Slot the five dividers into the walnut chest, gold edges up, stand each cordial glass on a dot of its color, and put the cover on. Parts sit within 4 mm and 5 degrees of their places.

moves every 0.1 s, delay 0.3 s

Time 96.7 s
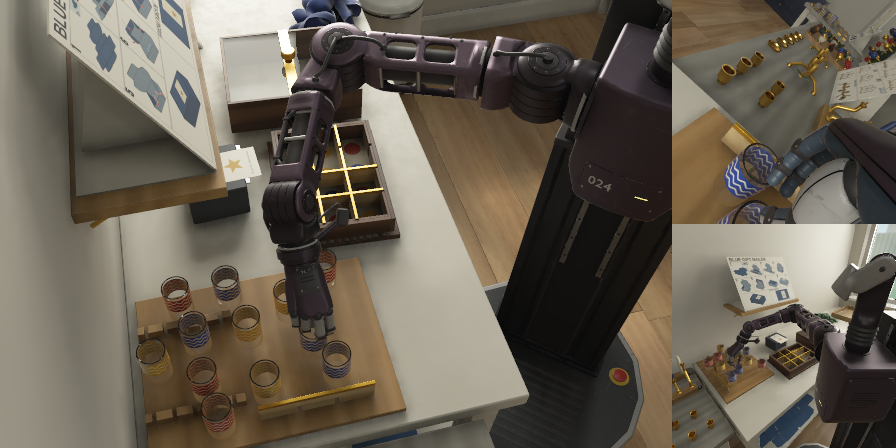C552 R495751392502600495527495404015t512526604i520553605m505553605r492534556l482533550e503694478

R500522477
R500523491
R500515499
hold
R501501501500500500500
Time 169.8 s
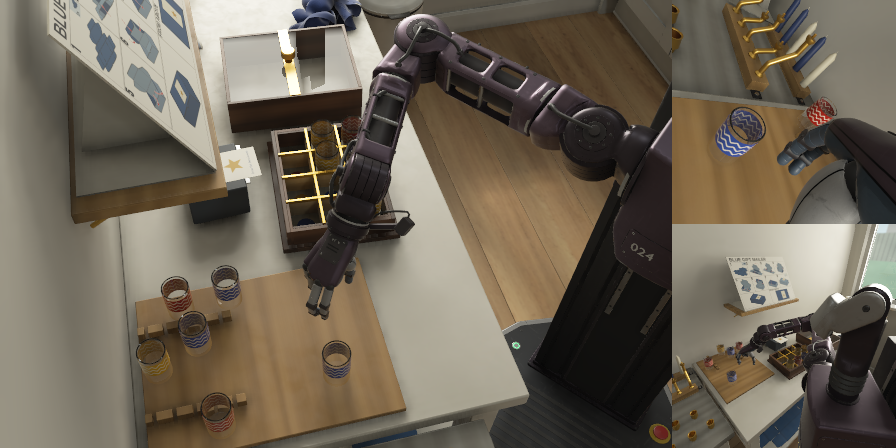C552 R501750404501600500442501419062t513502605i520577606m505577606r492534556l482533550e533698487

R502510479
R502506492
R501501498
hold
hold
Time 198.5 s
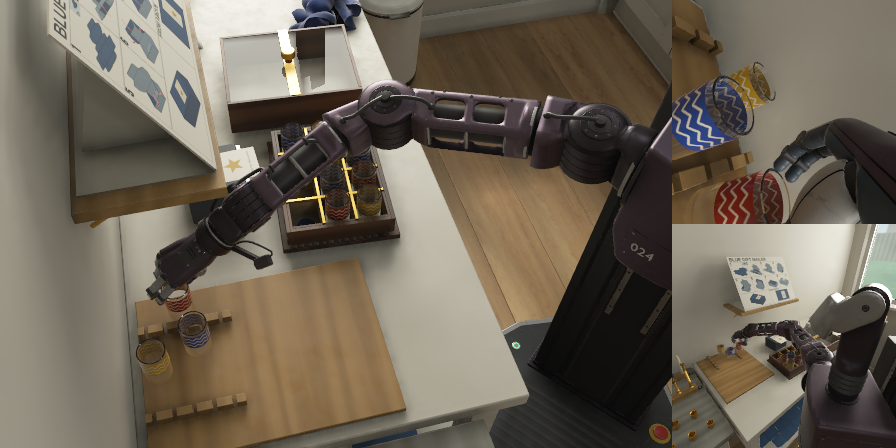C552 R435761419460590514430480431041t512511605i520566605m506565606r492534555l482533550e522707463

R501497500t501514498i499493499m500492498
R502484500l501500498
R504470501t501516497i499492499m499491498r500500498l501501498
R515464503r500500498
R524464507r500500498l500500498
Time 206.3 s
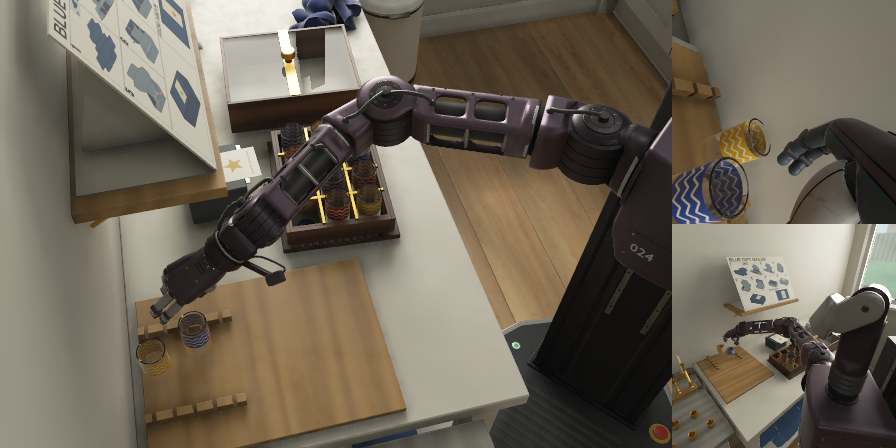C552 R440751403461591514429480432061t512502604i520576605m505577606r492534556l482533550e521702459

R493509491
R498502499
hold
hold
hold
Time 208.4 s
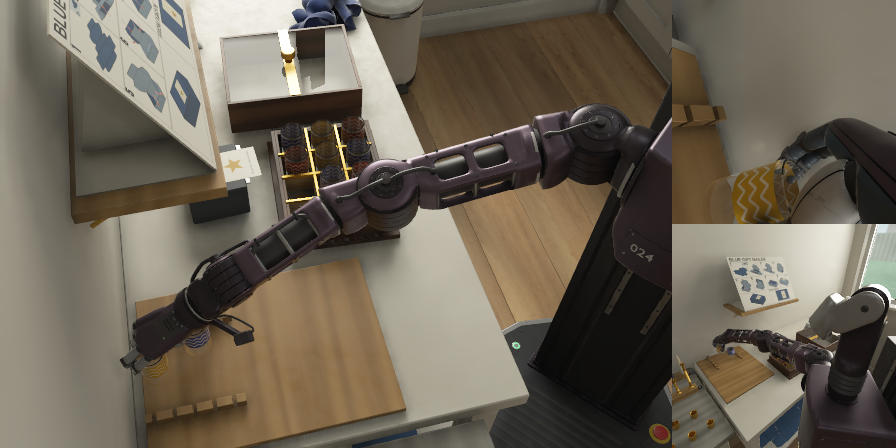C552 R429763390460590516427479435039t513515604i520567606m505566605r492534553l482533548e521712429

R505461502r500500498l500500498
R510458503i500492499m500492498r500500498l500500498e495473525
R521464509
R533473516500499500500r500500498l500500498
R538483527500497500500
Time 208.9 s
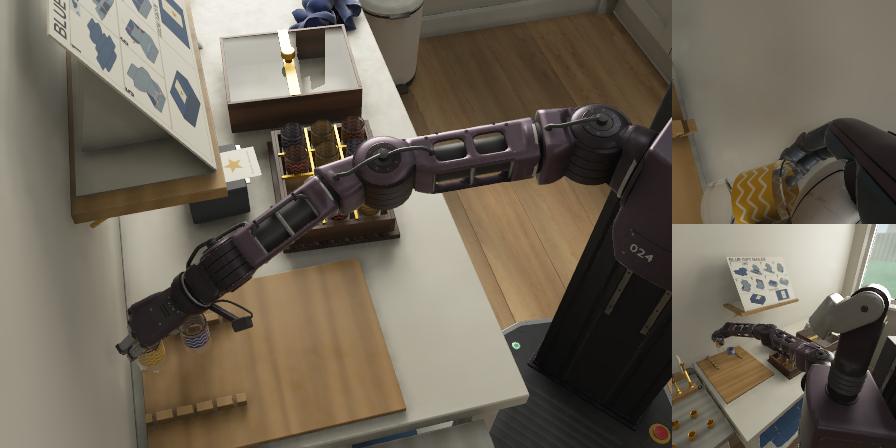C552 R431748390460590516427479435037t513515605i520565605m505564605r492533551l482533545e519703437

R537490536500496499500
R529496544500495499500
R520499549500494499500r500501499l500501500
R515501552500494499500
R514501553500494499500
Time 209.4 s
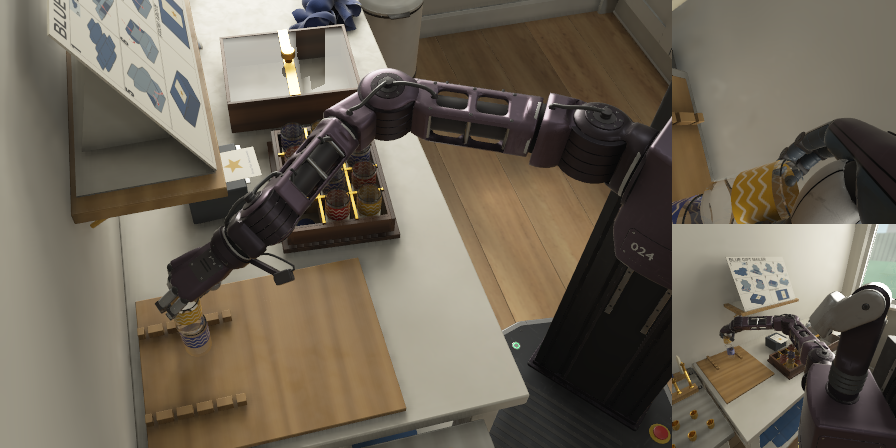C552 R447740405459590514430479432037t513515605i520565605m505564605r492533549l482533544e523698468

R518500552500494499500e527506542
R522500549500494499500e531509540
R525500547500494499500r499501499l500501499e533509538
R528500547500495499500e535506536
R529500546500495499500e539506534
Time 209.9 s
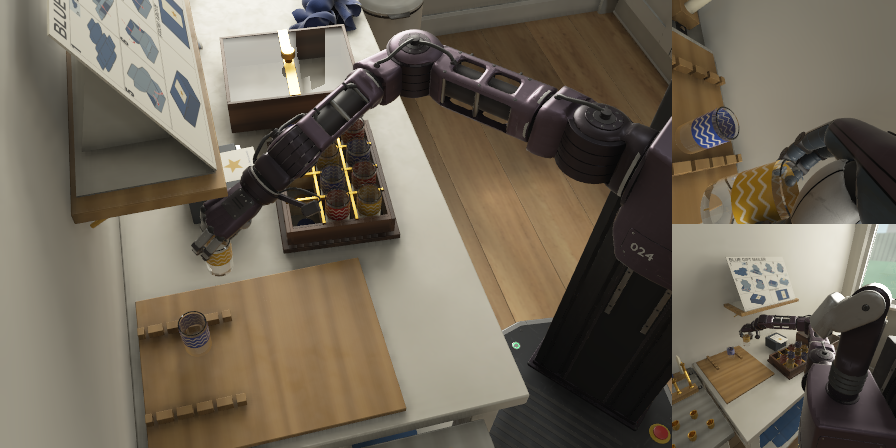C552 R456740432458590510438479424037t513515605i520565605m505564605r492534548l482534544e537701492

R529500546500495500500e538506529
R528500546500495500500e540507526
R528500546500495499500e539506522
R528500545500495499500e538509518
R527500544500495500500e536512514
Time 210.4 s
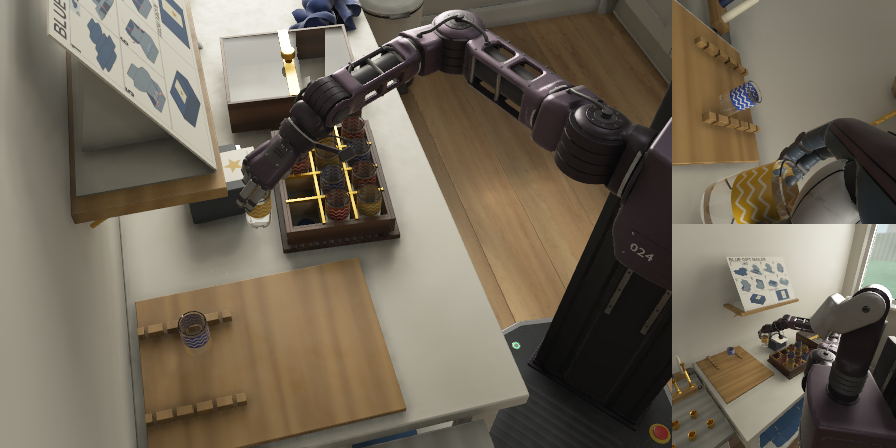C552 R471741457458590506445479419037t513515605i520565605m505564605r491535547l482535543e558705509

R523500538500495500500e531511510
R518500530e522509506
R510499516500498499500
R503499505
hold
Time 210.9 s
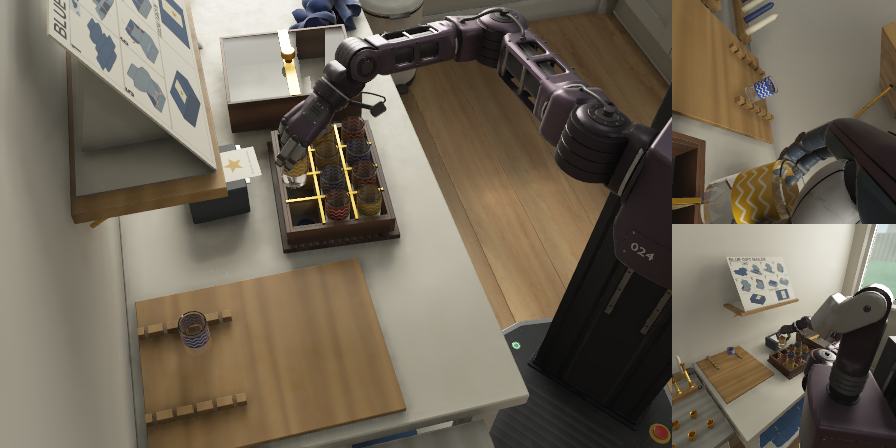C552 R485741478458591502452479415037t513515605i520565605m505564605r491535547l482535543e576710516

hold
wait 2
R499500498
R499500497
hold
hold
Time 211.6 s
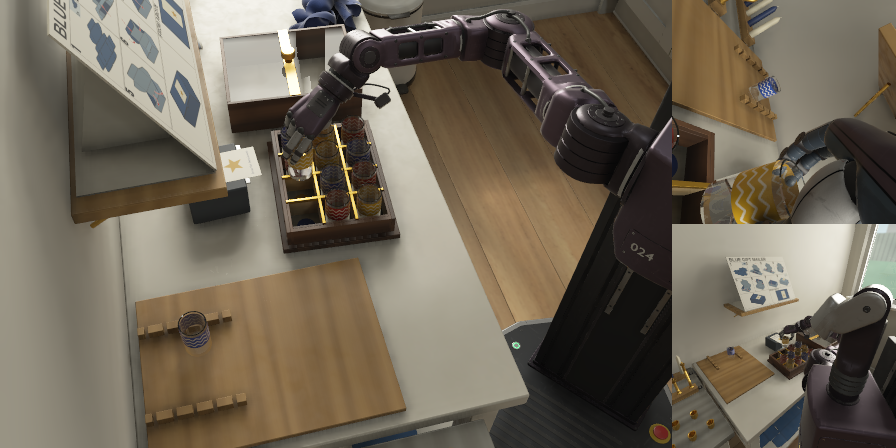C552 R485741479458591501452479415037t513515605i520565605m505564605r491535547l482535543e576710516

hold
R500511500502500499500
R499522501503501498500
R499530500
R500532500
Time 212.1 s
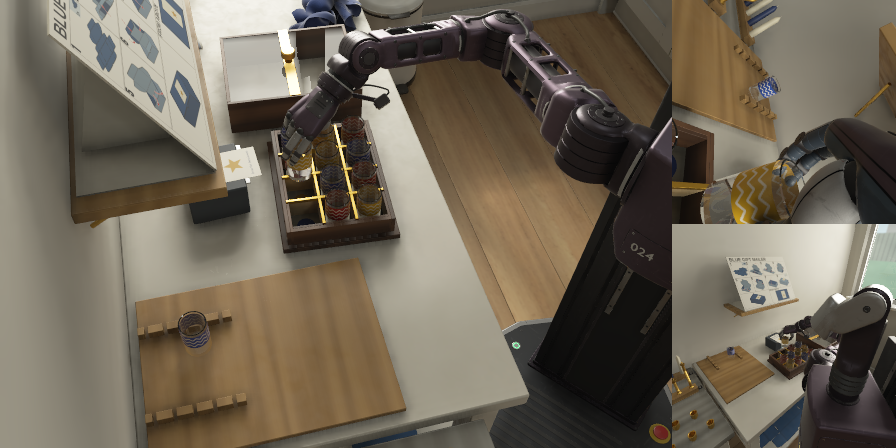C552 R485743479459591502452480414037t513515605i520565605m505564605r491535547l482535543e576710516

R501531499
R501527499
R501519499
R501512499
R500505498
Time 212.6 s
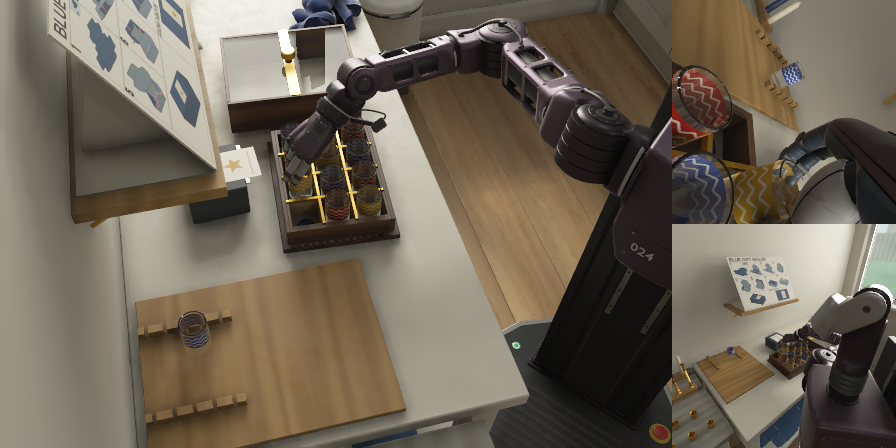C552 R485759480460592504451482415037t513515605i520565605m505564605r491535547l482535543e576716515

hold
hold
hold
Rt501508499i499496500m500496500r500501500
Rt501500500i500500501m500499500r500500499
Rt500498500i500502500m500502500r500499500
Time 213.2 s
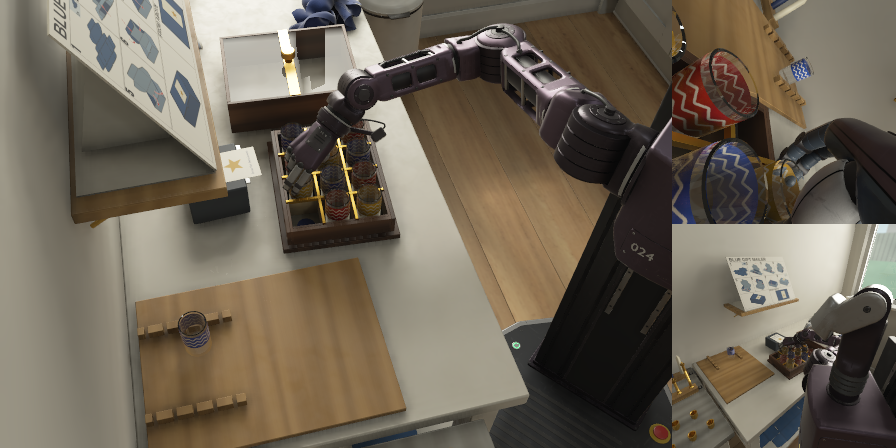C552 R485762480460592504451482415037t512515605i520565605m505564605r491535547l482535543e575717514

R500500499t500496500i500504500m500504500r500499500
Rt500490500i500510499m500511500r500500501l500500501
Rt500486500i500510500m500511500r500500505l500498504
Rt500485500i500506500m500507500r500499504l500499503
Rt500484499l501498503
Rt500484498r500501503l501499503
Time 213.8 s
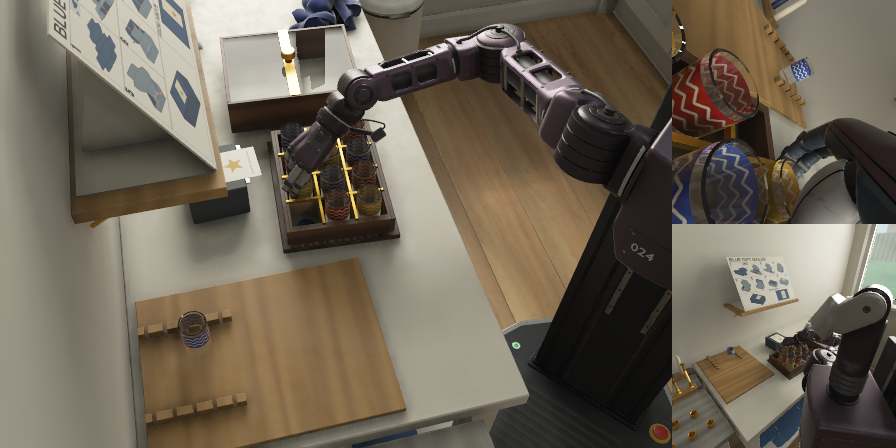C552 R485762480460592504451482414048t513511605i520573606m505572605r491535548l482535543e575717514

Rt500484498r500501503l501500503
R501494501t499483497r500500503
R501480501t499483497r500500502l500500501
R495471490500501500500t499492499l500500501
R487473472500504500500t500506501r500500501e482483497
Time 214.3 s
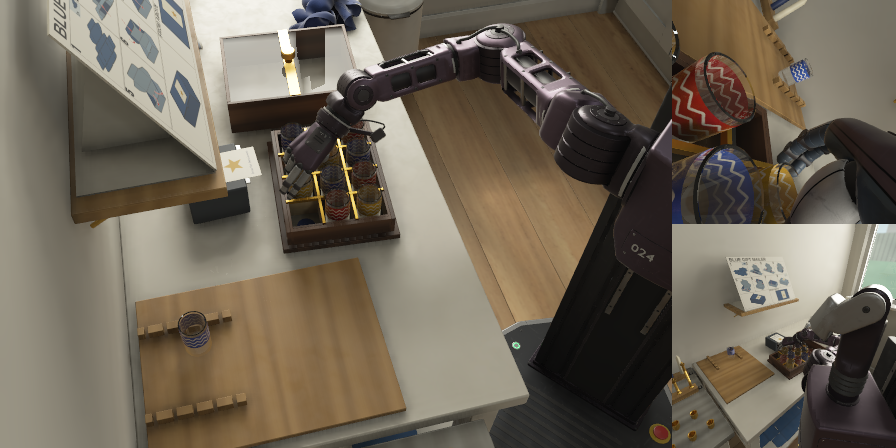C552 R484762479460592504451482414056t513507605i520577606m505576605r492534553l482533548e575717514

R480483457500506501500t500509502e471483492
R476492450500507501500t500508501e462485486
R475498448500507501500e460490482
R475499448499508501500t500502500e460496478
R476500448499508501500e459500473
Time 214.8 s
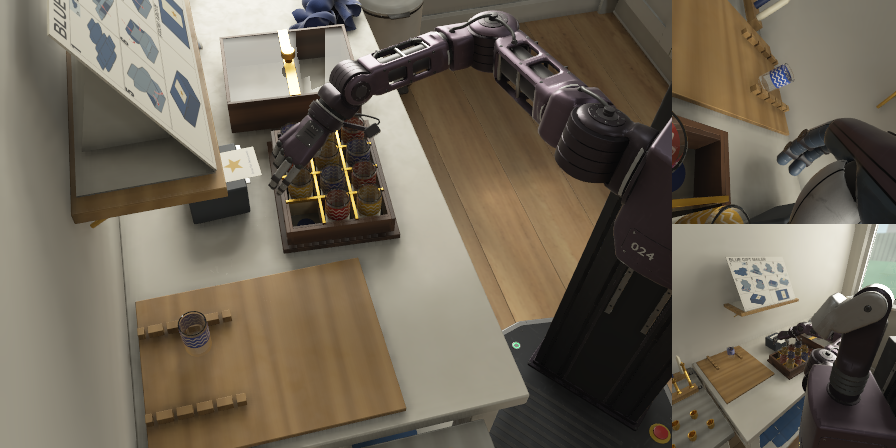C552 R478751468460592507446482418065t512499604i520577606m505576605r492534555l482533550e564707512

R475499447500508502500
R474500447500508502500
R475500448500508501500
R475499449500508501500
R475499449500508501500
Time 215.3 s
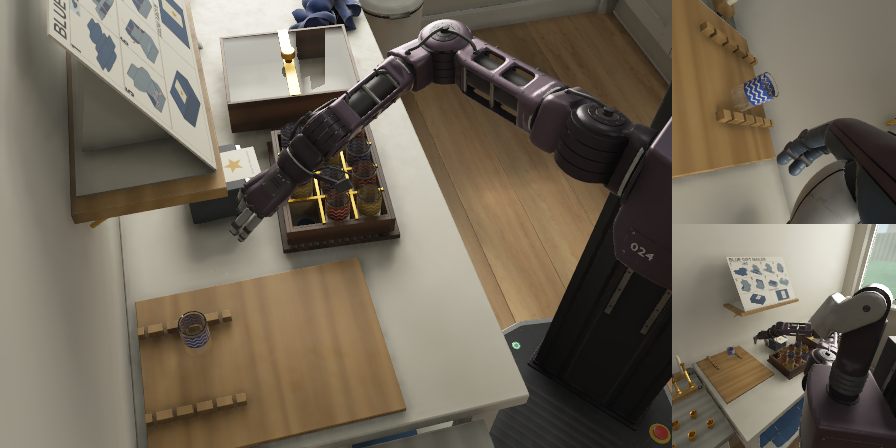C552 R464751441460591512435481426062t512502604i520577606m505576605r492534555l482533550e542705497

R475500449500508501500
R475500449500508501500
R478504456500507501500e480493444
R485512468500505501500e487498456
R491512482500503502500
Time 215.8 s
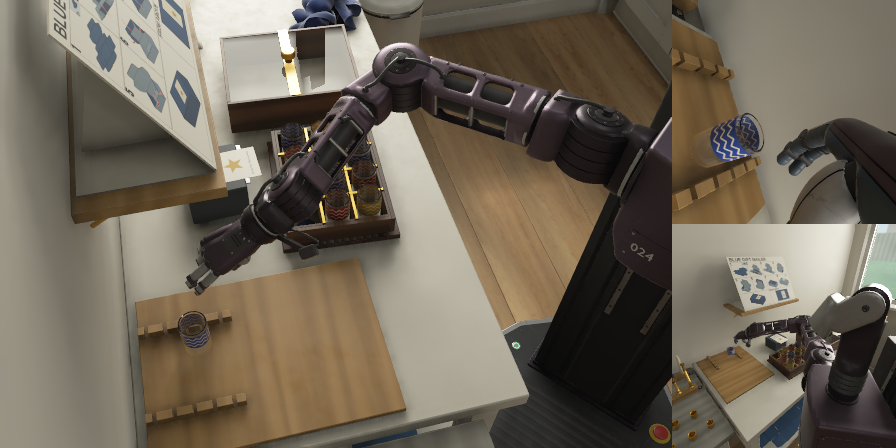C552 R450751414462591517426480436062t512502604i520577606m505576605r492534555l482533550e524698469

R497507493
R500501499
hold
hold
hold
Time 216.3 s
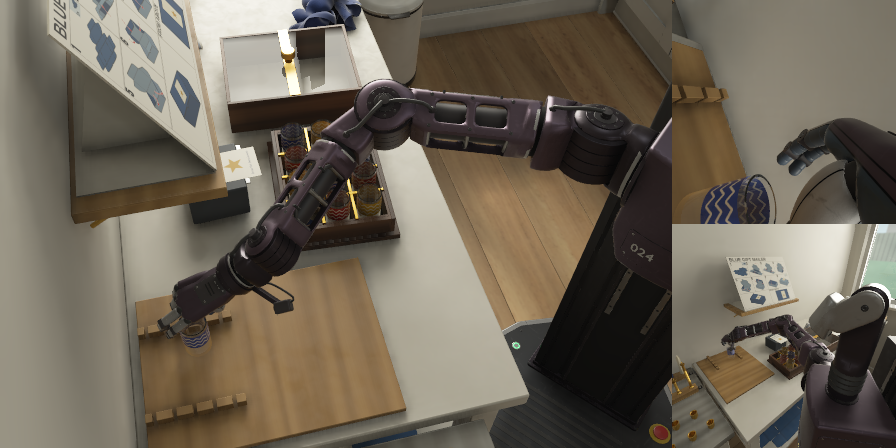C552 R444755401461590519422479441062t512502604i520577606m505576605r492534555l482533550e520698456

hold
R502499502
hold
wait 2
R501505499t500506500i500496500m500494500
R501511499500500499500t500512500i500490500m500488500
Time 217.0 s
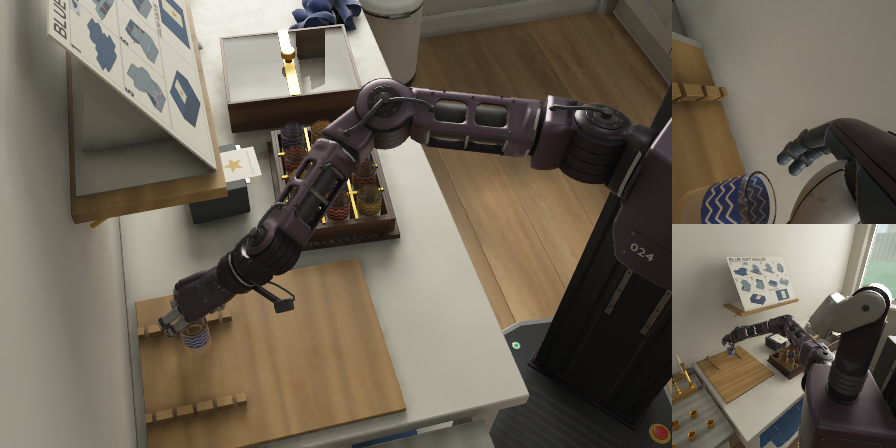C552 R444755402461590519422479441062t512502604i520577606m505576605r492534555l482533550e520698457

R500515500t500512500i500489500m500488500
R501516500t500505500i500490500m500495500
R501511500t500498500i500495500m500496500
Rt501502500i500499500m500498500
Rt501509499i499498499m500495499r500500498l500500499
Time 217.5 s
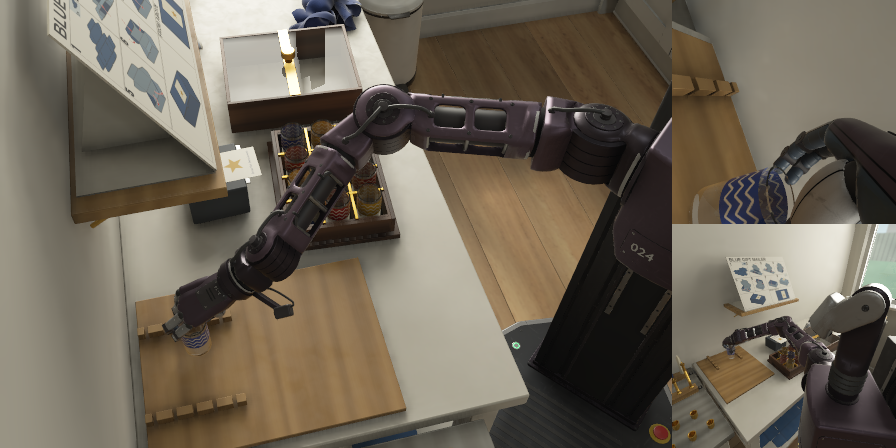C552 R444761402462590519422480441041t512512605i520565606m505565606r492534555l482533550e520700455

R502497500t501515498i499494499m500493498l500500498
R502484500r500500497l501500498
R501469500t501515498i499491499m500491498l501500498
R501459501r500500498l501501498
R504456503r500500498
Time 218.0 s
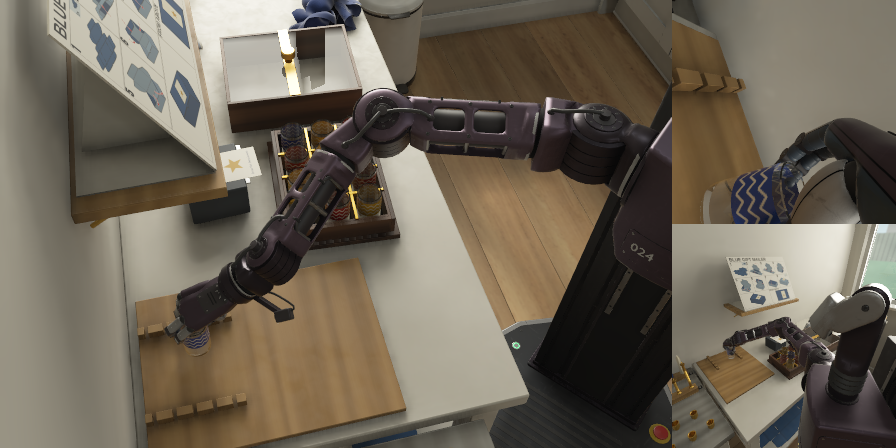C552 R444760402462590519422480441038t512513604i520564605m505563605r492534553l482533548e520700455

R512463515500497500500t501516497r500500498l500500498
R521474530500494500500
R528486541500492500500t500515497i500493498m500493498r500500498l500500498
R531495545500492500500t500514498i500493499r500500498
R533499546500491500500i500494499m500494498r500501498l500501498
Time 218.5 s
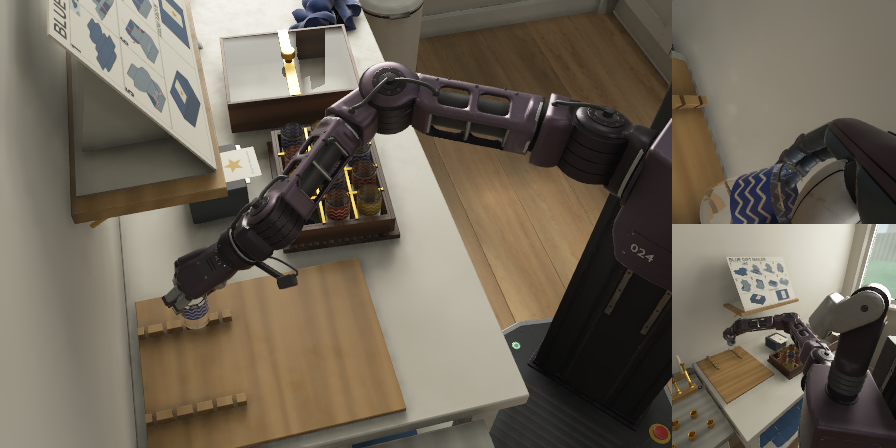C552 R449741408461590518424479438037t513513605i520563606m505562605r492534550l482533545e524696468

R533501546500491499500t500515498m500493498e537523550
R533500546500491499500i499493499r500501499e539527544
R533501545500491499500e541523539
R533501546500491499500e545519536
R532501546500491499500e546516531
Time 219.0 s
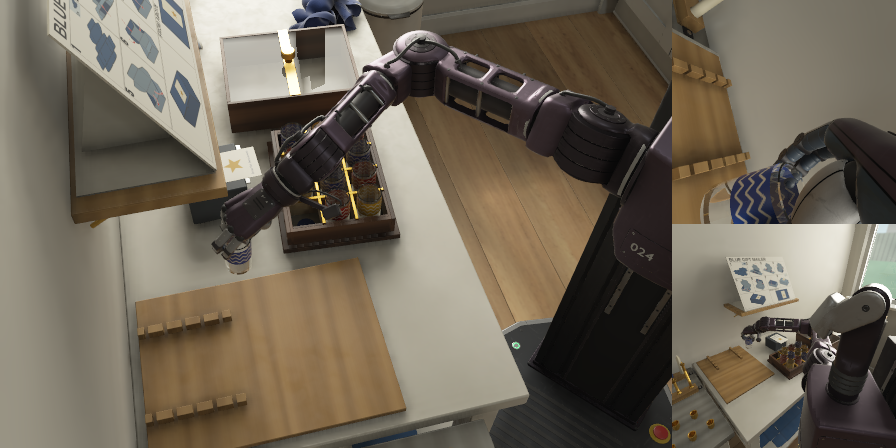C552 R463740430459590512434479428037t512512604i521563605m505562605r492535548l482534543e537703491

R532500546500491499500t501515498i499494499r499501499l500501500e547512527
R531500545500492499500e545509522
R527500538500493499500e538507516
R521500529500494499500e528505510
R511500516
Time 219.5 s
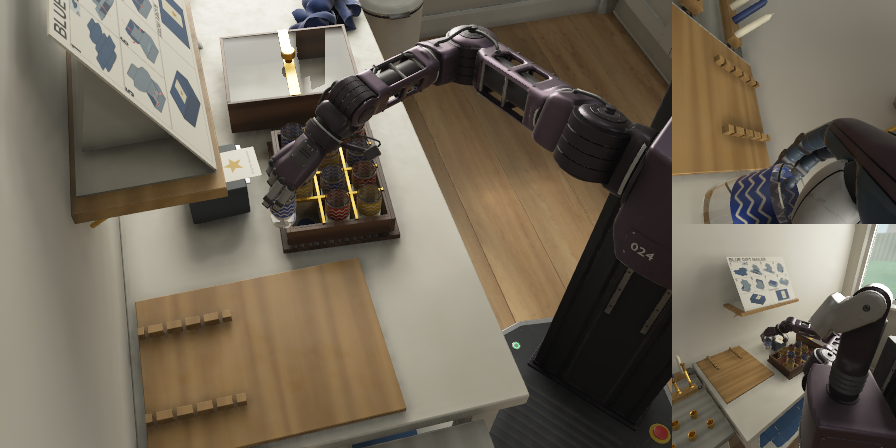C552 R482740456458591504448480417037t512512605i520563605m505562605r491536547l482535543e565714511

Rt502514498m500494499
hold
R500500499
R501501499
R500509499501500498500
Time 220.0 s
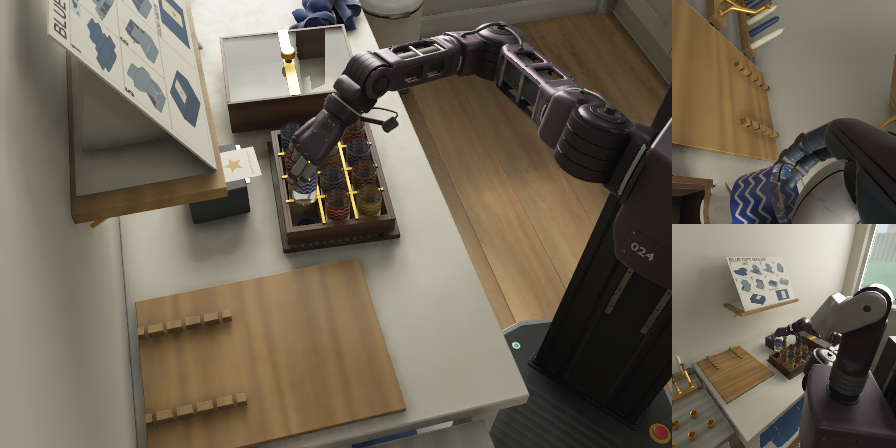C552 R488741464459591502452480415038t512512605i520563605m505563605r491536547l482535543e573716514

R498519498501500496500t500513498i499495499
R498528498501500497500
R500533499
R501533499t500514498i500494499e502511498
R501529499t500515498m500493498e501512497
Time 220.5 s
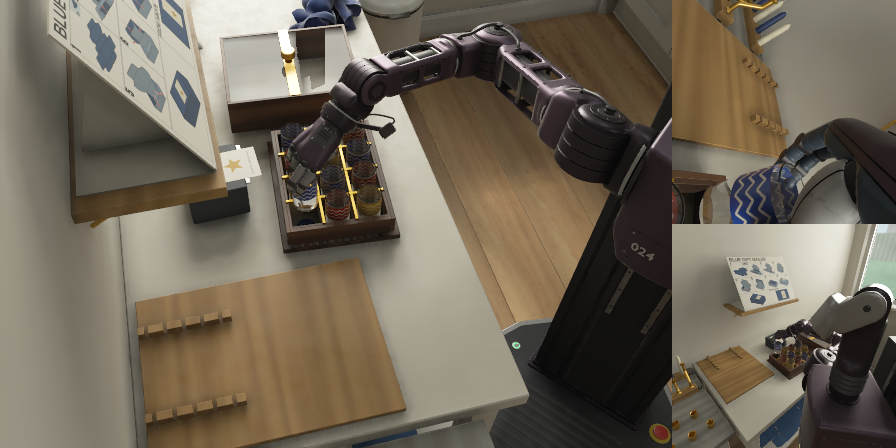C552 R487746464462593502451482415038t512512605i520563605m505562605r491536547l482535543e572715514

R500521499i499493499e499509497
R501513499
R501506499t501514498i499494499
hold
hold
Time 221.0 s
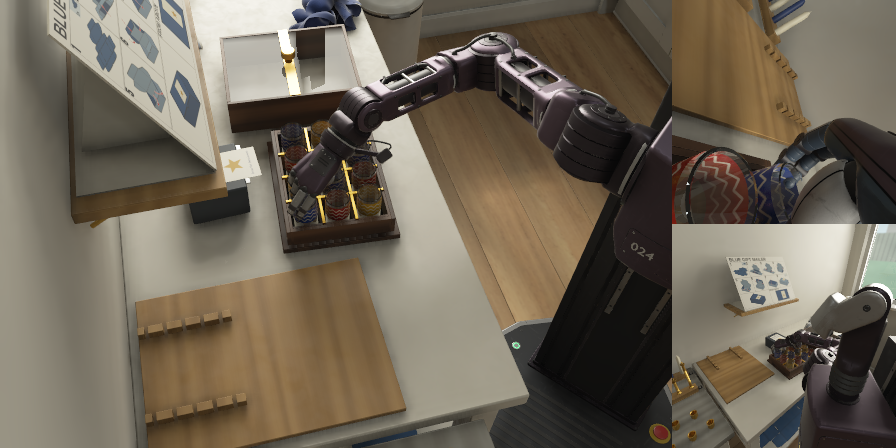C552 R487762464462593503451483414037t512512605i520563605m505562605r491536547l482535543e573720513

hold
Rt501507499i500497499m500497499
R500500499t500501500i499500500m500500501
Rt500498500i500502500m500502500
Rt500496500i500504500m500504500
Rt500490500i500511500m500512499r500500501l500500501
Rt501489500i500512500m500513500r501498503l500498504
Rt501488499i500508500m500509500r500498505l500499503
Rt501488499m500503500r500499503l501498504
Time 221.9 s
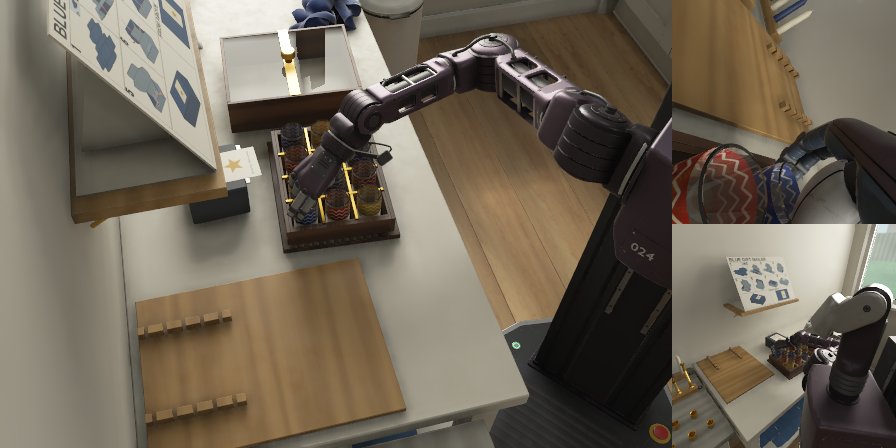C552 R487762464462593503451483414043t512510605i520567605m505566605r491536547l482535543e573720513

Rt501488499r500500502l501499503
Rt501488499r500500502
R501495501t500487498
R501486501r500500502l500500502
R500475500t500495499r500500502
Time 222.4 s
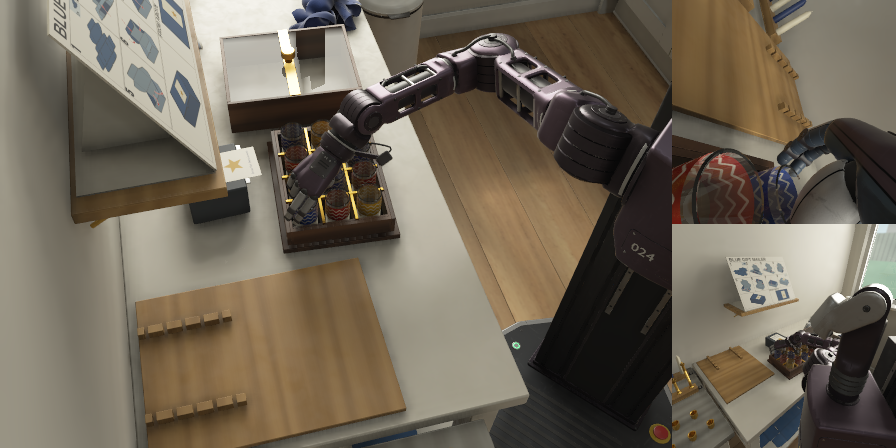C552 R487762464462593503451483414059t513505605i520576605m505577605r492534552l482533548e573720513

R500467498t500505501
R501467497t500508501r500500501e497492501
R501472498e497495500
R500480499e498497500
hold
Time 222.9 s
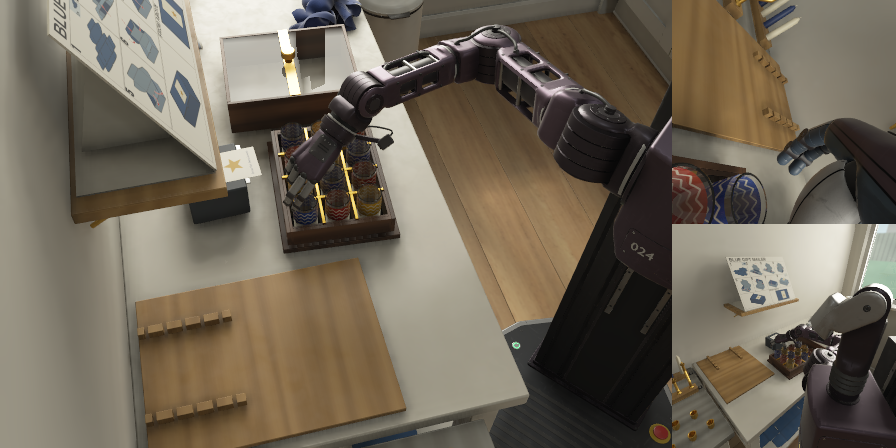C552 R487749464462593503451483414065t513498604i520576605m505577605r492534555l482533550e572716514

hold
hold
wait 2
R500500497
hold
hold
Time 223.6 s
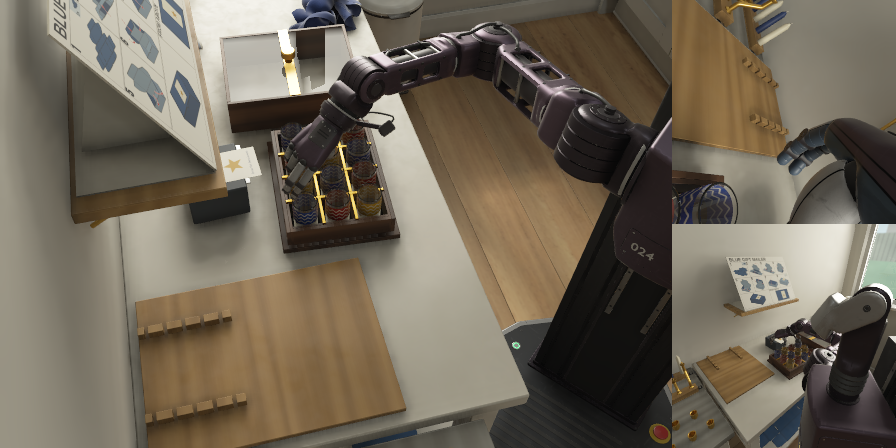C552 R487744464462593503451483414062t513502604i520576605m505577605r492534555l482533550e572715514

hold
B497497497
B489487490
B480477481
R499501504 B475471476
